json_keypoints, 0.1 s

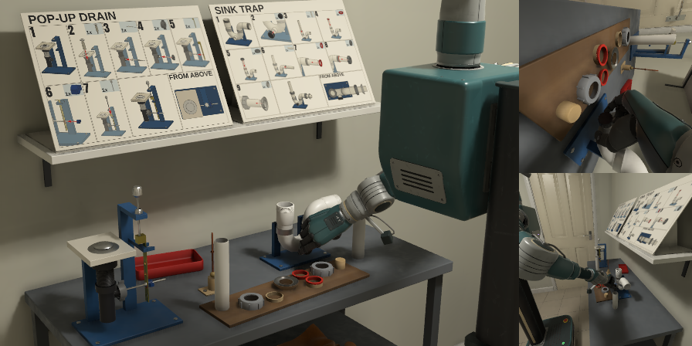R 581 -194 47, 73 -13 -68, 5 99 -14, 22, tips 16 25 124, 15 79 126, 7 44 74, -10 40 66, -22 39 60. Base. Camera -656 999 757, 74 -61 -29, -64 -77 0
{"arm": {"points": [493.6, -178.0, 128.5, 579.7, -214.4, 50.4, 581.6, -173.3, 44.5], "thumb": [16.3, 24.8, 123.9], "index": [15.3, 78.8, 125.9], "middle": [6.7, 44.0, 74.5], "ring": [-9.9, 40.3, 66.2], "little": [-21.7, 38.8, 59.7]}, "base": [0.0, 0.0, 0.000]}

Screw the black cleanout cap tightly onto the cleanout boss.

{"arm": {"points": [493.6, -179.0, 140.9, 579.8, -215.4, 62.9, 581.8, -175.0, 57.1], "thumb": [15.2, 21.9, 124.4], "index": [15.3, 69.8, 124.9], "middle": [6.6, 44.0, 73.7], "ring": [-9.9, 40.3, 66.3], "little": [-21.5, 38.8, 59.7]}}
